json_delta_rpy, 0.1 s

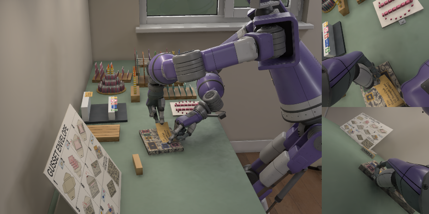R 377 201 -2, 28 29 -92, 66 63 40, 0, tips 33 78 94, 29 110 121, 5 40 64, -10 38 59. L 464 151 61, -27 45 -85, -47 71 53, 0, tips 15 -40 124, 24 -51 125, 6 -52 125, -10 -42 56. Base. Camera 132 1612 730, 21 -90 -37, -98 -22 -1

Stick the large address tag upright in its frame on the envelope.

{"left": {"position": {"x": -0.4, "y": 0.7, "z": 1.2}, "rotation": {"roll": 0.7, "pitch": 0.6, "yaw": 0.0}}}
